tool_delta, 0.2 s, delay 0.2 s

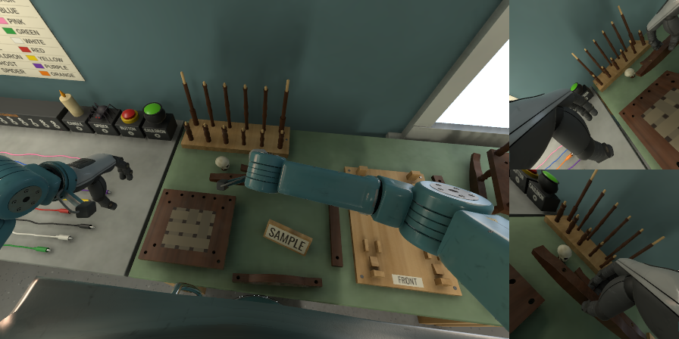R 6 562 339, -1 100 -1, 3 1 100, 16, tips 15 32 124, 24 62 126, 6 62 125. L -305 472 256, 0 100 0, -12 0 -99, 59, tips 15 -10 125, 21 -84 126, 4 -84 125. Base. Camera 1398, 0 84 55, 100 0 0

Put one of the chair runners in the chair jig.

R438483485501502467485t501511497i499495499m500494498 L500500500500500500501t500500500i500500500m500500500 B500500500
